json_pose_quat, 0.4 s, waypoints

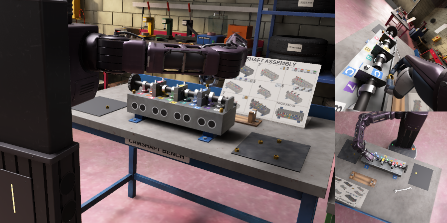R 503 -321 166, 0 1 -100, 36 93 1, 4, tips 13 26 90, 15 48 91, 5 38 53, -9 36 47, -18 35 43. Base. Camera -676 -611 445, 89 34 -31, 37 -93 5
{"arm": {"position": [0.503, -0.321, 0.166], "rotation": [0.000, -0.183, -0.983, -0.003], "gripper": 0.004, "thumb": [0.013, 0.026, 0.090], "index": [0.015, 0.048, 0.091], "middle": [0.005, 0.038, 0.053], "ring": [-0.009, 0.036, 0.047], "little": [-0.018, 0.035, 0.043]}, "base": [0.000, 0.000, 0.000]}

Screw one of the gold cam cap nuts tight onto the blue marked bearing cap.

{"arm": {"position": [0.503, -0.321, 0.162], "rotation": [0.002, -0.191, -0.982, -0.003], "gripper": 0.000, "thumb": [0.015, 0.033, 0.088], "index": [0.016, 0.042, 0.088], "middle": [0.005, 0.037, 0.053], "little": [-0.018, 0.034, 0.044]}}
